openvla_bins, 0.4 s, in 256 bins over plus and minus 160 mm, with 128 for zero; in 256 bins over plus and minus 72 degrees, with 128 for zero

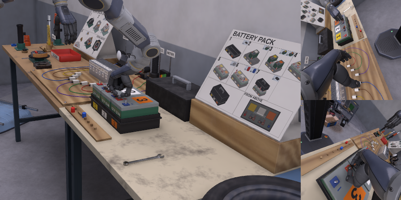R -114 -12 1322, -5 94 33, -80 -24 55, 7, tips 17 31 107, 18 63 108, 6 43 74, -10 40 66, -21 39 59. L -409 -289 1641, -24 84 48, -68 -50 54, 85, tips 15 3 124, 21 -97 125, 4 -97 125, -12 -98 122, -27 -94 107. Base. Camera 534, 6 -94 -32

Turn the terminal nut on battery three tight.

126 132 129 132 53 103 19 128 128 128 128 128 128 128 128 128 128 128 128 128 128 128 128 128 128 128 128 128 226 128 128 128 128 128 128 128 128 128 128 128 128 128 128 128 128 128 128
